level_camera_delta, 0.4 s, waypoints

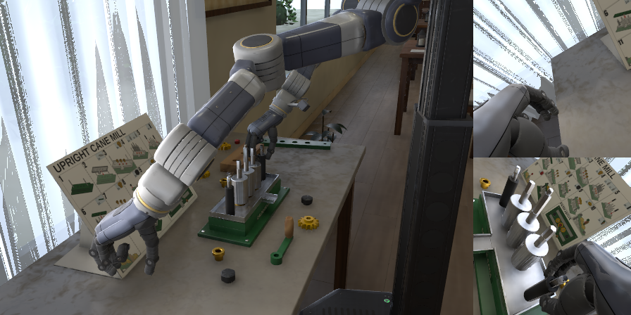R 60 495 1225, -3 100 -3, -93 -4 -35, 23, tips 14 28 124, 24 66 125, 7 66 125, -10 43 56, -22 42 51. L -188 429 600, 0 100 0, 99 0 -16, 45, tips 15 -17 125, 24 -76 126, 6 -76 125, -10 -41 66, -21 -39 59. Base. Camera 622, -1 37 93, 100 3 0

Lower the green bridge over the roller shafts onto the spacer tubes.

R500481500500500500505t501498500i500502500m500503500r500498507l501498505 L500500500500500500501t500500500i500500500m500500500r500500500l500500499 B500500500
